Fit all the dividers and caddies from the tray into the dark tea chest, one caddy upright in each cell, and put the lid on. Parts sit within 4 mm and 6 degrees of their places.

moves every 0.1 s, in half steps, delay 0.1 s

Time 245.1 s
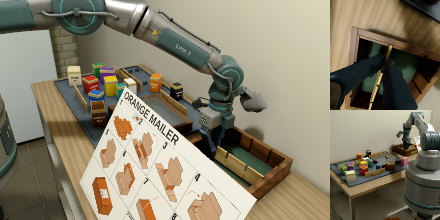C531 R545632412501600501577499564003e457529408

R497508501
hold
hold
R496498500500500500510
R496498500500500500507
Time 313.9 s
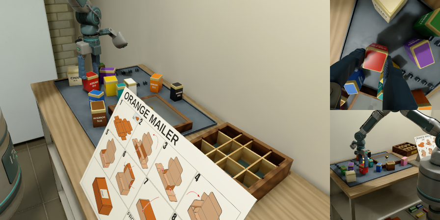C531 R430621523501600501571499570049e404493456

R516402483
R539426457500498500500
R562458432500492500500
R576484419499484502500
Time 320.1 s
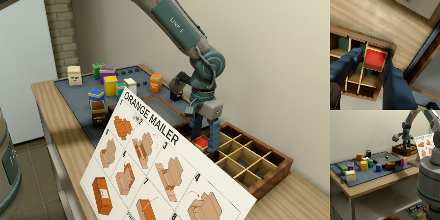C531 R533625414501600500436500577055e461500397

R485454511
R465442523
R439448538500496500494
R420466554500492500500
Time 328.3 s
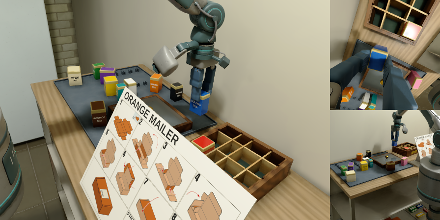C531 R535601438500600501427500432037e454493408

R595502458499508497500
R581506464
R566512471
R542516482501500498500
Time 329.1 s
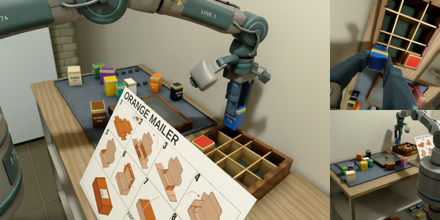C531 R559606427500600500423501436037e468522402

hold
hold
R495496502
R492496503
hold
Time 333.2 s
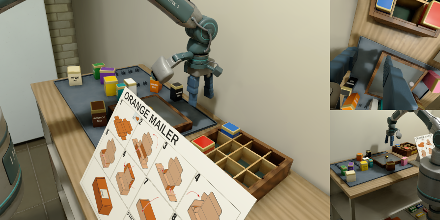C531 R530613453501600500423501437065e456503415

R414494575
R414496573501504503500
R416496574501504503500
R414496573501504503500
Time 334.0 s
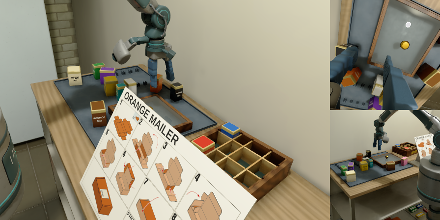C531 R495612486501600500419501441065e438493433

R417496572
R414496573500504500500
R414496573
R414496573502504501500
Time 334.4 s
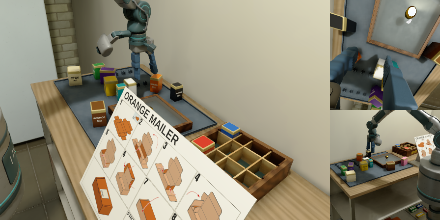C531 R478612502502600500417501444065e429492441

R417496572502504501500
R417494572502504501500
R414496573502504501500
R414496573
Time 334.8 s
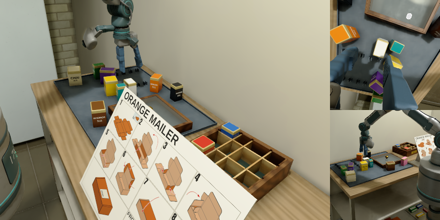C531 R461612517502600500416501446065e420494449

R415496571501504503500
R417494572502504501500
R417496572
R414496573500502500500
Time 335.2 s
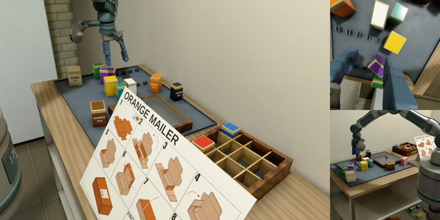C531 R442611535501600500414501449065e408500459

R418498570
R420498569
R430502560
R439508549
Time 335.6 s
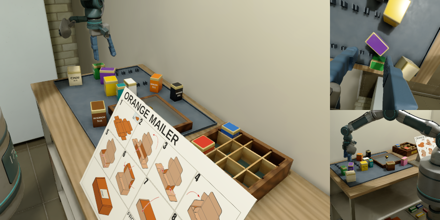C531 R428611549501600499414501449065e402508465

R456514534
R475516520
R488514508
hold
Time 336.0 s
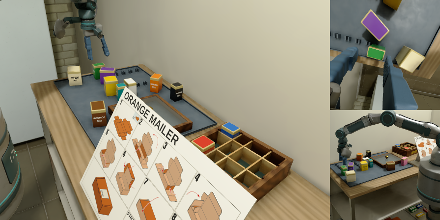C531 R420615556501600499414500449065e397517470

hold
hold
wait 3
R502496494
hold
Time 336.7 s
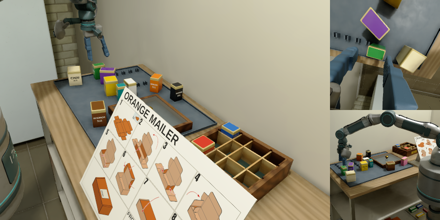C531 R420615556501600500414501449065e397517470

R502496494
hold
hold
R499500497
R497512497
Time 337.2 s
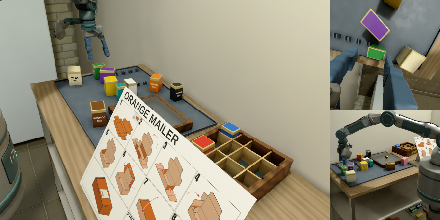C531 R420615556501600500414501449065e397517470

R497526497
R497538497
R499542497502498501500
R501538498
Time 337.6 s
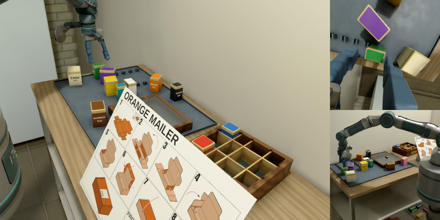C531 R420621556501600500414500449065e397520471

R503526499
R503512499
hold
hold
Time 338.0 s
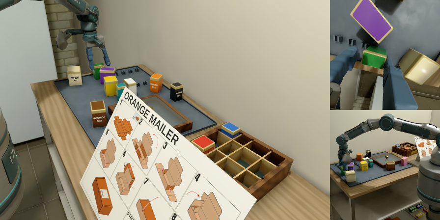C531 R421627556500600500414500449065e398525472

R499494497501500498460
R499496497501500498460
R497496497500500500460
R500496496500500500460
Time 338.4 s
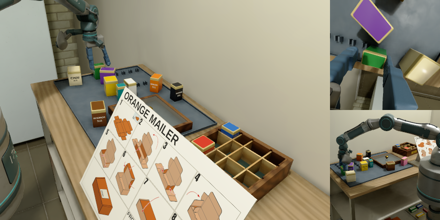C531 R421627556501600501414501449055e398525472

R500496496500500500490
R500496496500500500490
R499496497500500500490
hold
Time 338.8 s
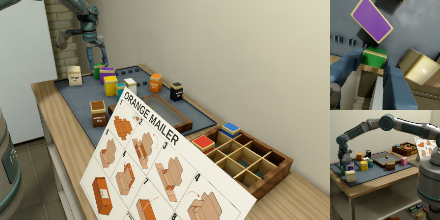C531 R421627556501600500414501449053e398524472

hold
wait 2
R499480497
R499462497
R499440497
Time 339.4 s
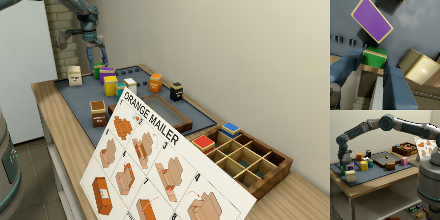C531 R421626556501600500414501449053e398524472

R500426494
R506408490
R516404476
R537426450500504500500
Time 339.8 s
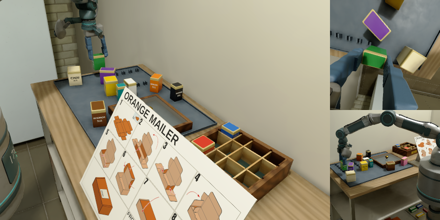C531 R421612556501600500414501449053e397515469

R560456427500508500500
R572482413500516500500
R575490412500526500500
R573496411498538499500
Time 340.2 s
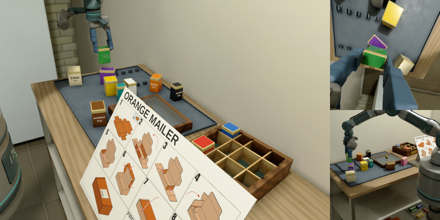C531 R432602543501600501411501454053e403499460

R573494411498546499500
R575496412500554500500
R575494412500560500500
R575496412498562499500
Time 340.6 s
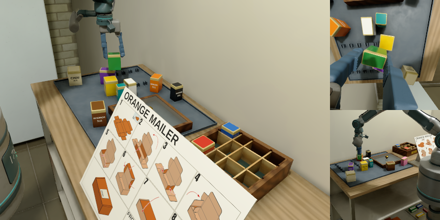C531 R447602525501600501401501484053e410489451

R573496411499564497500
R575496412501564498500
R573494411501564498500
R575494412500564500500
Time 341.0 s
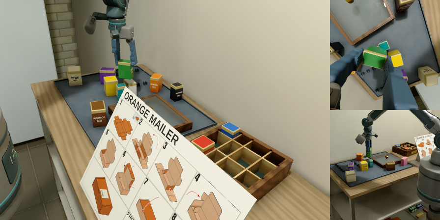C531 R462602507501600500405501530053e418484442

R575496412498564499500
R575496412499564497500
R573496411499564497500
R573496411501564498500
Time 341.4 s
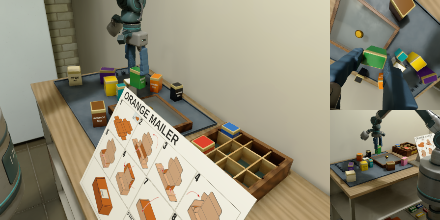C531 R478602489501600500428500570053e426481433

R575496412500564500500
R575496412500564500500
R575496412501564498500
R573496411499564497500
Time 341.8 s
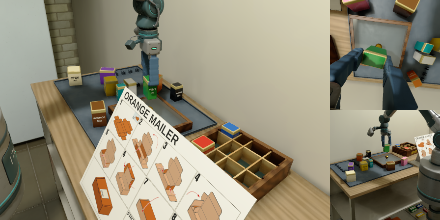C531 R493602470500600500467500595053e433480423

R573496411499564497500
R574498413500564500500
R574498413500562500500
R575498412498562499500
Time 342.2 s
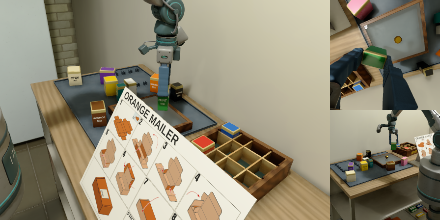C531 R510601450500600501519499598053e443482412

R573496411499562497500
R574496413501560498500
R574496413501554498500
R574496413498542499500
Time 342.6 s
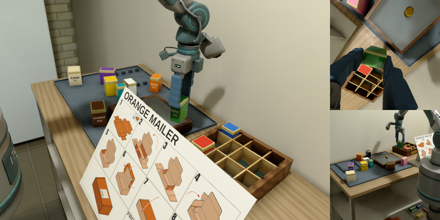C531 R524601434500600501555499583053e449485405

R571498415498532499500
R571498416499522497500
R566500421501514498500
R556506432501508498500
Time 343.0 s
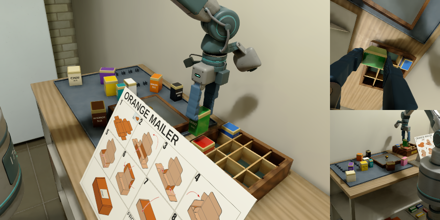C531 R539601416500600501574499567053e457492396

R543512446
R527516466
R513516484498498499500
R502510494
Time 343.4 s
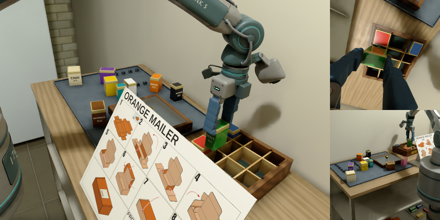C531 R549604404501600501577499564053e463500390

R498502499
hold
hold
hold
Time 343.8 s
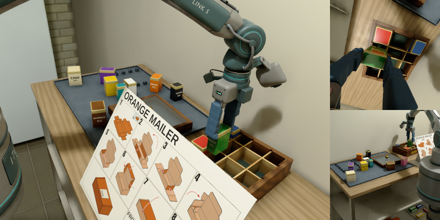C531 R550606403501600501576499565053e464502390

hold
R497496503
R494496504
R494496504
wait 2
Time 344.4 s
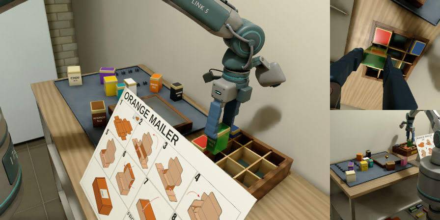C531 R549606404501600501576499565053e463501390

R497498501
R497504501
R497512501502502501500
R497522501
R497530501
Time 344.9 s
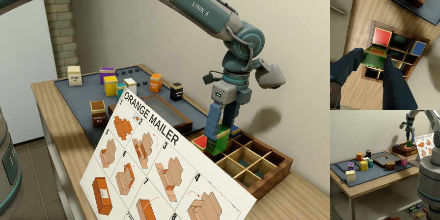C531 R549608404500600501577499564053e464502390

R497530501
R497528501
R496530500
R497534501
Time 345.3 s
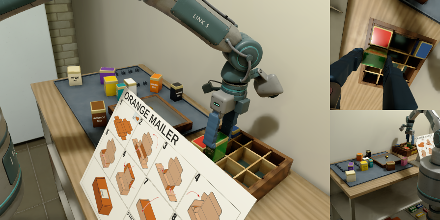C531 R549615404500600502577499564053e466506390

R497538501
R497540501
R497534501
R497522501
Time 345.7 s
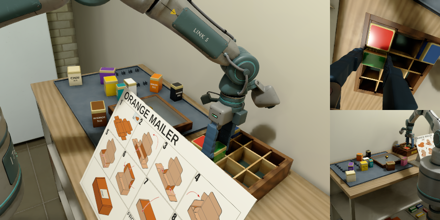C531 R550623404500600502577499564053e468511390

R496508500
hold
hold
R497498501500500500510
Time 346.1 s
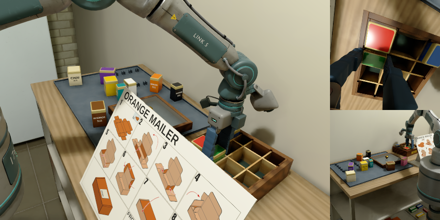C531 R550625404500600501577499564053e468513391

R497498501500500500506
hold
hold
R497488501
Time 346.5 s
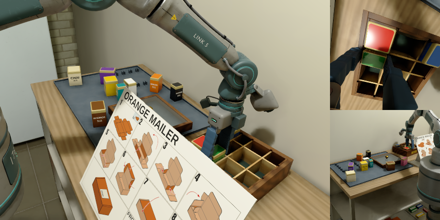C531 R550625404500600501577499564059e468513391

R499470502
R492452510
R479440526
R459448548500500500506
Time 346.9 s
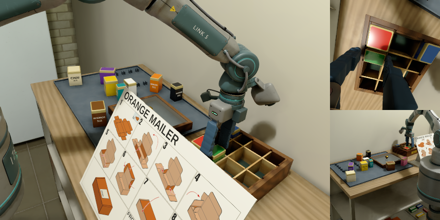C531 R549619405500600502577499564059e467510391

R441464571
R428482583
R426490587499502502500
R426494587499506502500
